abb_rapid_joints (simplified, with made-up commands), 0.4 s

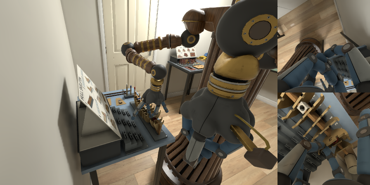R joints 32 78 -104 130 67 -89 8, 470 -28 121, 9 -1 -100, -3 100 -2, 0, tips 0 -10 177, 127 0 172, 0 9 178, -117 0 177. L joints 73 93 -79 115 98 -99 -117, 581 412 356, -1 0 -100, 94 35 -1, 3, tips 0 16 165, -25 0 113, -1 -7 177, 15 0 151. Torso joints 381. Base. Camera 812 545 645, -36 -80 -49, -92 39 4
T_ROB_R: MoveAbsJ [32.0,78.3,-103.9,129.8,67.2,-88.6,8.2], v10, fine, tool0;
T_ROB_R: g_MoveTo 0.0;
T_ROB_R: Set_thumb [0.0,-9.9,177.4];
T_ROB_R: Set_index [127.5,0.1,172.1];
T_ROB_R: Set_middle [-0.4,8.8,177.8];
T_ROB_R: Set_ring [-117.3,0.0,176.8];
T_ROB_L: MoveAbsJ [72.8,93.3,-78.6,114.6,97.8,-99.2,-116.9], v10, fine, tool0;
T_ROB_L: g_MoveTo 3.4;
T_ROB_L: Set_thumb [0.0,15.6,164.9];
T_ROB_L: Set_index [-25.2,0.1,113.0];
T_ROB_L: Set_middle [-0.5,-7.4,177.4];
T_ROB_L: Set_ring [15.1,0.3,151.5];
Set_torso [381.0];
Set_base [0.0,0.0,0.0];

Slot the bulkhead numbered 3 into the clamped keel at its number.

T_ROB_R: MoveAbsJ [32.1,77.6,-105.0,129.3,65.9,-88.1,8.0], v30, fine, tool0;
T_ROB_R: Set_thumb [0.0,2.8,169.7];
T_ROB_R: Set_index [130.2,0.1,170.4];
T_ROB_R: Set_middle [-0.4,-11.7,164.0];
T_ROB_R: Set_ring [-117.0,0.0,176.9];
T_ROB_L: g_MoveTo 3.6;
T_ROB_L: Set_thumb [0.0,16.5,165.8];
T_ROB_L: Set_index [-26.3,0.0,113.5];
T_ROB_L: Set_middle [-0.4,-8.1,176.7];
T_ROB_L: Set_ring [17.5,0.3,149.2];
Set_base [0.0,0.1,0.0];
